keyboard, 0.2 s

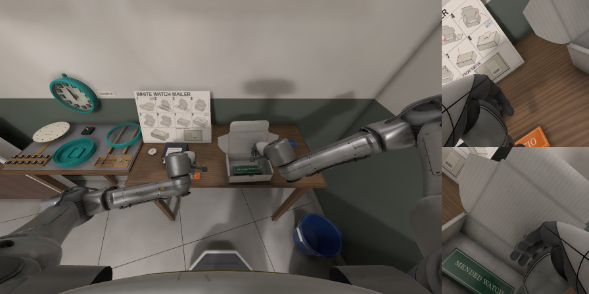R 173 582 418, 0 100 0, -6 0 100, 59, tips 12 13 134, 25 88 135, 7 88 136, -11 89 131. L -131 610 388, 0 100 0, 3 0 -100, 28, tips 15 -20 122, 17 -81 123, 7 -47 80, -11 -43 71. Base. Head 0 49. Camera 1479, 0 75 66, 100 0 0

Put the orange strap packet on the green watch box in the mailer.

R> d46 r10 s1 q2 x1 L> x1
